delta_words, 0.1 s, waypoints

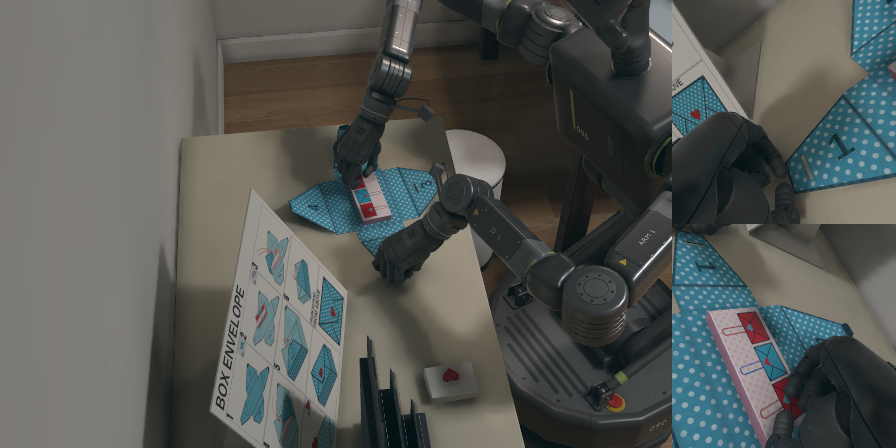R 6 1344 1366, -3 100 -3, -63 -4 -77, 5, tips 17 33 103, 18 62 105, 6 43 73, -9 41 65, -21 39 59. L 71 1356 1132, -6 100 -1, 97 6 25, 0, tips 17 -37 106, 19 -57 108, 7 -43 74, -10 -40 66, -21 -39 60. Camera 1352, -2 73 68, 100 3 0

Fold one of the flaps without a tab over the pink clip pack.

R right 1 down 11 away 2 tipaway 1 tipright 1 open 5t501497503i499502503m500500500r500500500l500500500 L left 1 up 3 away 2 tipaway 0 open 1t501502501i500500500m500500500r500500500l500500499
